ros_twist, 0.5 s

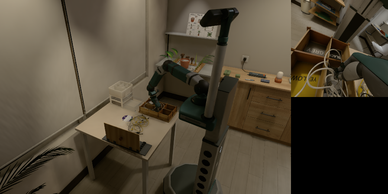R 515 -142 55, 15 -16 -98, -89 40 -20, 0, tips 15 44 125, 25 47 125, 6 48 126. Base. Camera -329 1239 1151, 50 -70 -51, -82 -58 0

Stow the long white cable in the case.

twist: {linear: {x: 0.001, y: 0.000, z: -0.041}, angular: {x: 0.04, y: 0.17, z: 0.00}}
gripper: {position: 0.000}
thumb: {thumb_x: 0.000, thumb_y: 0.000, thumb_z: 0.000}
index: {index_x: 0.000, index_y: 0.000, index_z: 0.000}
middle: {middle_x: 0.000, middle_y: 0.000, middle_z: 0.000}
cmd_vel: {linear: {x: 0.000, y: 0.000}, angular: {z: 0.000}}
